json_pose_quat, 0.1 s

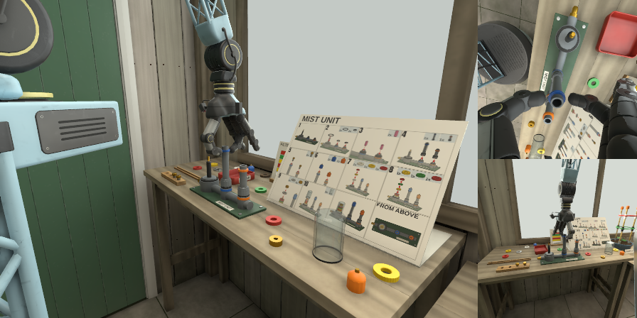R 502 -204 155, 0 0 -100, 91 -42 0, 38, tips 0 -32 158, 30 113 167, 0 29 160, -30 115 165. Camera -216 -461 312, 93 28 -23, 28 -96 -1
{"arm": {"position": [0.502, -0.204, 0.155], "rotation": [0.001, -0.844, -0.537, 0.002], "gripper": 0.038, "thumb": [0.000, -0.032, 0.158], "index": [0.030, 0.113, 0.167], "middle": [0.000, 0.029, 0.160], "ring": [-0.030, 0.115, 0.165]}}

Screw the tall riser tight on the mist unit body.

{"arm": {"position": [0.503, -0.203, 0.155], "rotation": [0.005, -0.692, -0.722, 0.003], "gripper": 0.036, "thumb": [0.000, -0.031, 0.158], "index": [0.030, 0.125, 0.156], "ring": [-0.030, 0.124, 0.158]}}
